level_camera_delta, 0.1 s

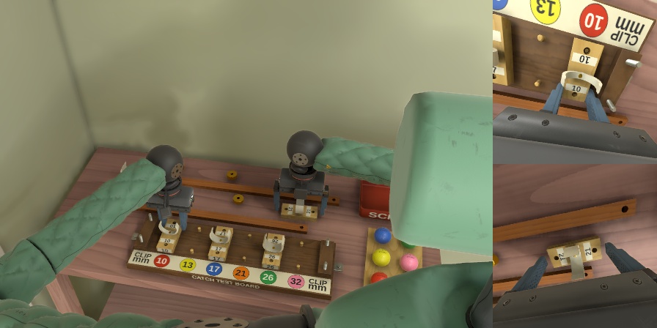R 129 995 922, 0 100 0, 99 0 -15, 110. L -200 986 862, 0 100 0, -98 0 18, 41. Base. Camera 1022, -1 67 74, 100 1 0

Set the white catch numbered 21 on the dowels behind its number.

R500510501500500500500 L500501499500500500491 B500500500
